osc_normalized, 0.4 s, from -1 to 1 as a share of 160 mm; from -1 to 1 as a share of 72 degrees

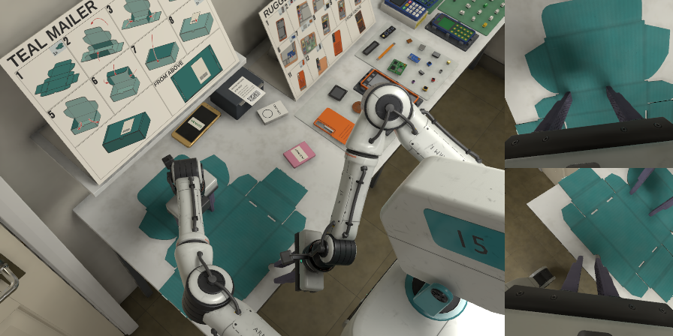R 341 47 863, 36 20 -91, 66 -75 9, 27. L 600 77 835, 0 0 -100, 2 -100 0, 80. Base. Camera 134 371 2100, 32 -35 -88, -73 -68 0

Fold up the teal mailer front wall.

[0.135, -0.121, 0.031, -0.158, 0.082, 0.356, 0.04, 0.000, 0.000, 0.000, 0.000, 0.000, 0.000, -0.24, 0.000, 0.000, 0.000]
